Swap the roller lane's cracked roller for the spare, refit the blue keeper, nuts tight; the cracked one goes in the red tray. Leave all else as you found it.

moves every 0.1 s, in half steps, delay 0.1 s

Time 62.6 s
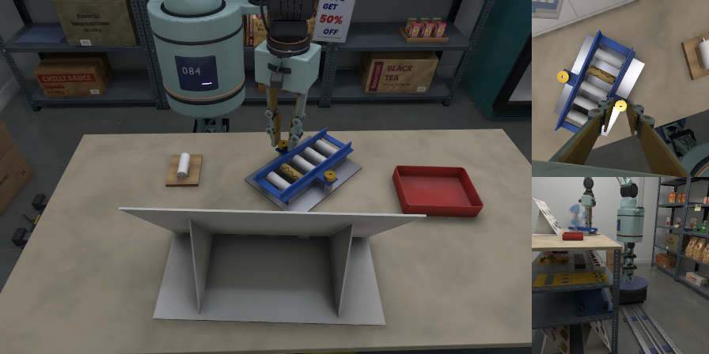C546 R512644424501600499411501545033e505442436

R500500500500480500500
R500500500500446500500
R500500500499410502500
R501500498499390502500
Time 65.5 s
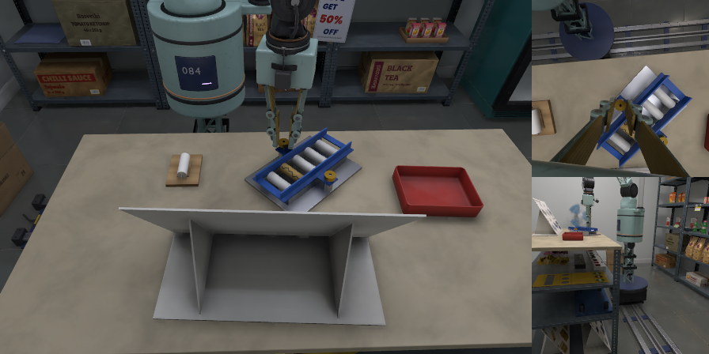C546 R512642424501600498598499480026e504440438

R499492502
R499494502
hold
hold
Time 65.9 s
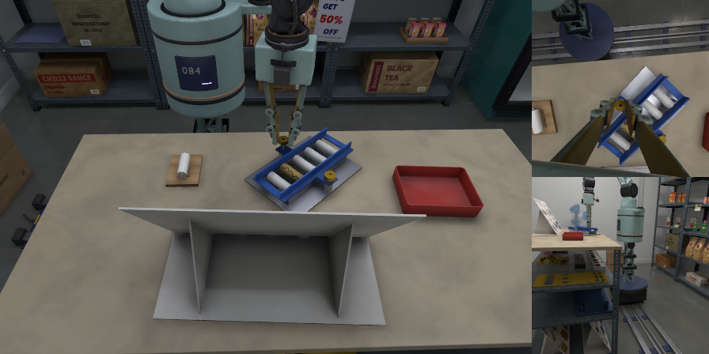C546 R513640424502600497598498480026e503439439

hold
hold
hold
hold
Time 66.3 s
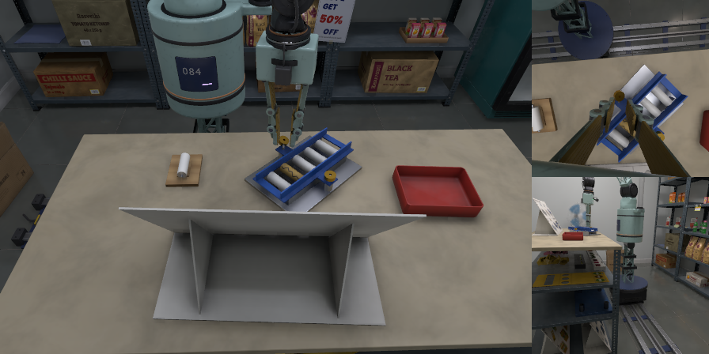C546 R513639424502600496598497480027e502438440

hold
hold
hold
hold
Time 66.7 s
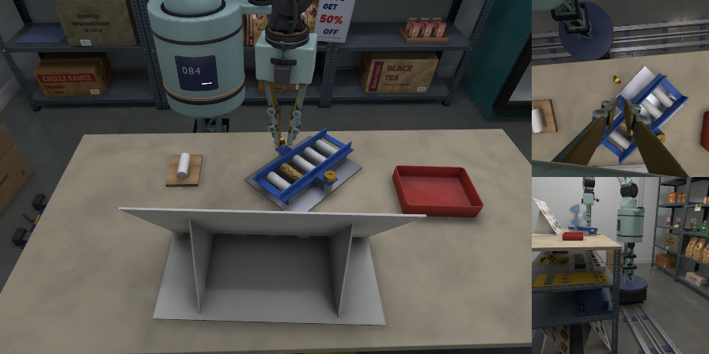C546 R512641424502600497598498480021e503439439

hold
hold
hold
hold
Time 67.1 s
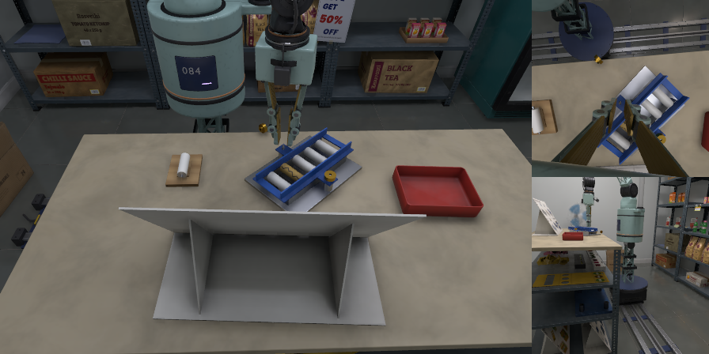C546 R512641425501600498598498480021e503439439

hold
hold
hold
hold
